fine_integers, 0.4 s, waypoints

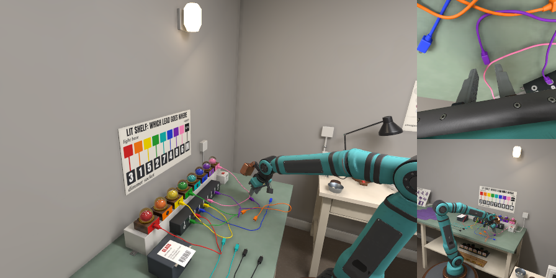R 519 -125 56, 42 -14 -90, 32 95 0, 30. Camera 6 828 681, 64 -71 -29, -74 -67 1
51898,-12471,5610,4347,26534,-1012,2979

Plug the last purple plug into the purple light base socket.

52574,-12648,3733,4124,26670,-960,2425
